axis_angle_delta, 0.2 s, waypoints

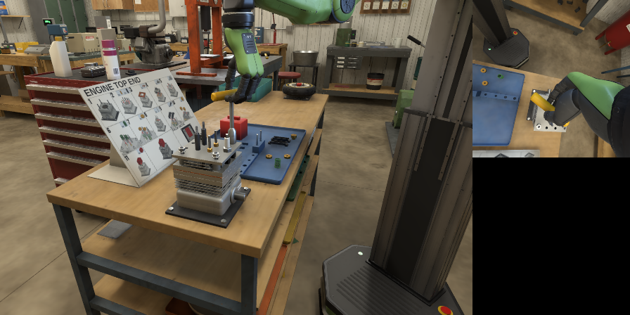R 630 -171 1096, 13 -56 -82, -18 80 -58, 15, tips 15 33 124, 21 63 125, 4 62 125, -12 59 121. Base. Camera 995 399 1240, -50 -76 -42, -84 55 -1

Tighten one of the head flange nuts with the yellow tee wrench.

position: 0.2 0.1 0.0; rotation: -0.02 0.02 -1.00 20.0; gripper: 0.0; thumb: 0.0 1.8 -0.6; index: -0.1 -1.3 -0.4; middle: 0.0 -0.5 -0.2; ring: 0.0 -0.3 -0.1
base: 0.0 0.0 0.0
